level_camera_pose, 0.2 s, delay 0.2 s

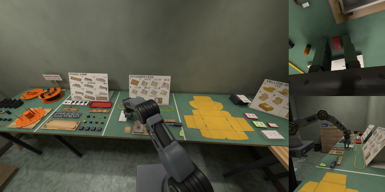R -130 729 540, 0 100 -1, -18 -1 -98, 24. Base. Camera 745, 0 66 76, 100 0 0
R468682385500600499482499402024 B500500500

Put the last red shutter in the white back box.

R468683385500600499482500402024
